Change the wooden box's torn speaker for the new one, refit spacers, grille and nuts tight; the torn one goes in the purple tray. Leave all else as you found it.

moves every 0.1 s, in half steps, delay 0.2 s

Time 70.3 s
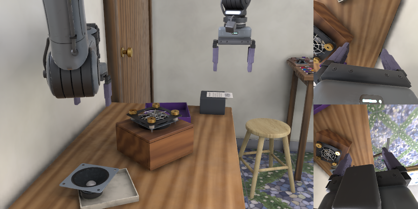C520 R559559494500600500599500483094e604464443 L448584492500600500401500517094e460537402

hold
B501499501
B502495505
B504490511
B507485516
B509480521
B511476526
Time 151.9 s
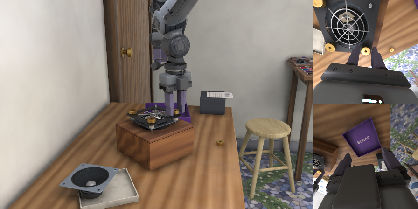C520 R504570577500600500526500597094e559475617 L514592490500600500592500538035e532480432

L500500500500608500500
L500500500500608500500e489474517
L500500500500608500500
L500500500500604500465
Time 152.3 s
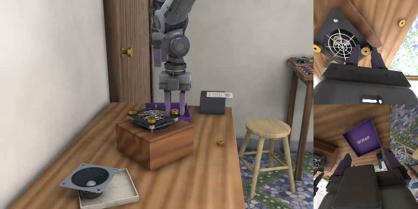C520 R504570576500600500526500597094e559475617 L514592490500600500590500457035e530475435

L502500500500582500500
L500500500500554500500
L498500500500528500500
L500500500500506500500
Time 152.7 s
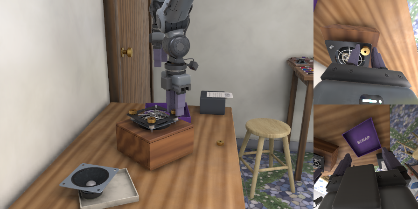C520 R504570576500600500526500597094e559475617 L514592490500600500548500412031e528472438

L500500498500482500500
L500500500500458498500
L500500500500428498500
L500500500500402500500
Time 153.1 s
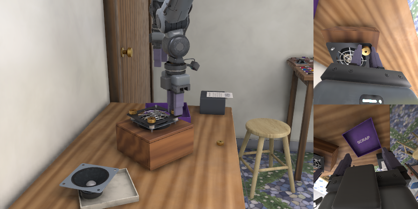C520 R504570577500600500526500597094e559475617 L514592490500600500558500419025e529473437

L500500498500394500500
L500500500500392500500
L500500500500392500500e507516490
L500500500500392500500
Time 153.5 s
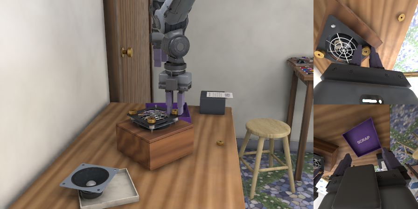C520 R504570577500600500526500597094e559475617 L514592490500600500599500484025e531478434

L500500500500392500500
L500500500500392500500
L500500500500392500500
L500500500500392500500e507512492
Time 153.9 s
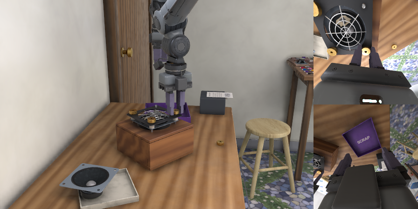C520 R504570576500600500526500597094e559475617 L514592490500600500578500562025e533482432

L500500500500392498500
L500500500500392500500
L502500500500392500500
L500500500500392500500
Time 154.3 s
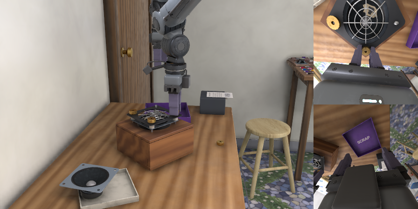C520 R504570577500600500526500597094e559475617 L514592490500600500507500600025e535485430

L500500500500392500500e504510498
L500500500500392500500
L500498500500392498500
L500500500500392498500
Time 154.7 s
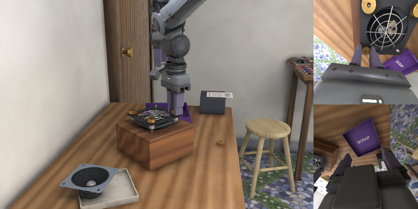C520 R504570577500600500526500597094e559475617 L514592490500600500431500572025e536488429

L500500500498392500500
L500500500498392500500
L500500500500392500500e506510496
L500500500500392500500
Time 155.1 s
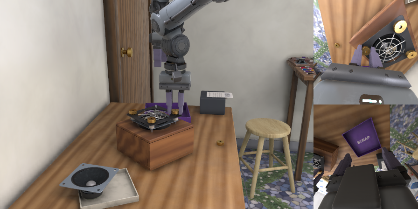C520 R504570577500600500526500597094e559475617 L514592490500600500400500497025e538493428

L500500500500392500500
L500500500500392500500
L500500500500392500500
L500500500500392500500e504508498
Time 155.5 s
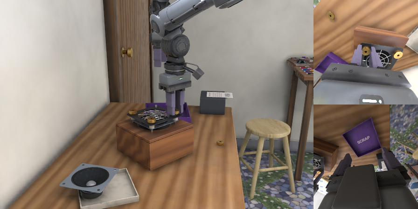C520 R504570577500600500526500597094e559475617 L514592490500600500435500424025e540496427

L500500500500392500500
L500498500500396500510
L502500500500418500500
L500500500500446500500
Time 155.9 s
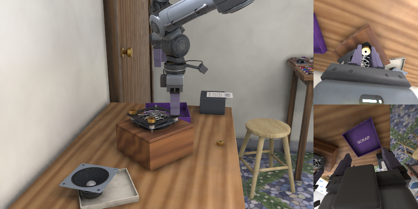C520 R504570576500600500526500597094e559475617 L514592490500600500512500401025e541498427

L500500500500472500500
hold
hold
hold
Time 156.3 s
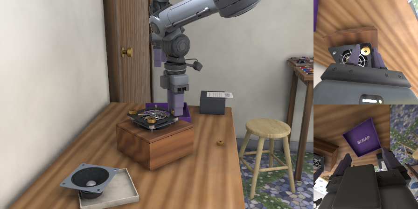C520 R504570576500600500526500597094e559475617 L514592490500600500537500407035e542500427

hold
L500500500500520500500
L500500500500544500500
L500500500500574500500e492486501
L500500500500596500500
L498498500500606500500
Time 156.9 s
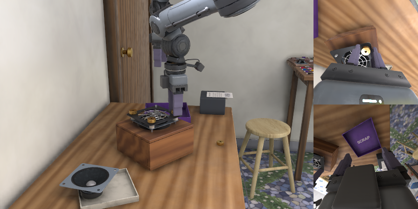C520 R504570576500600500526500597094e559475617 L514592490500600500513500401035e541498427

L500500500500604500465
L500500500500582500500
L500500500500556500500
L500500500500530500500
